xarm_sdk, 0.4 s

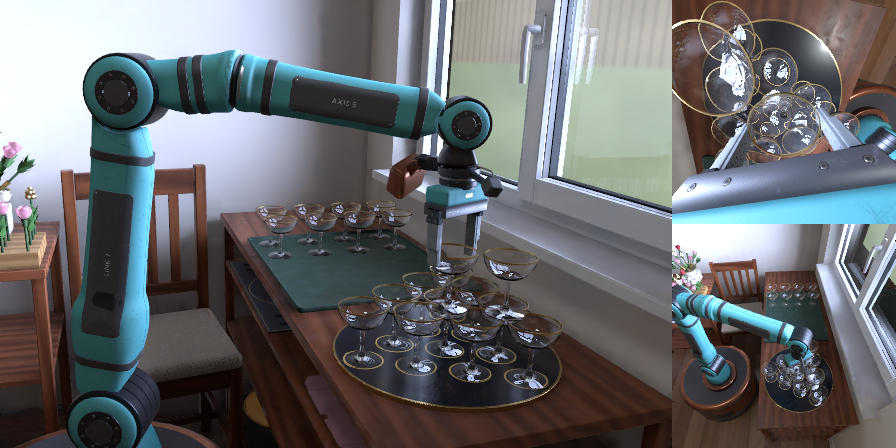R 652 142 974, 0 0 -100, -54 -84 0, 87. Base. Camera 743 -934 1295, -26 93 -25, 96 28 3
arm.set_servo_cartesian([652.3, 142.3, 974.0, -179.9, 0.1, -32.8])
arm.set_gripper_position(675)
base.move(0.0, 0.0, 0.0)

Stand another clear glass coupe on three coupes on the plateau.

arm.set_servo_cartesian([652.7, 142.3, 983.0, -179.9, 0.1, -32.8])
arm.set_gripper_position(783)
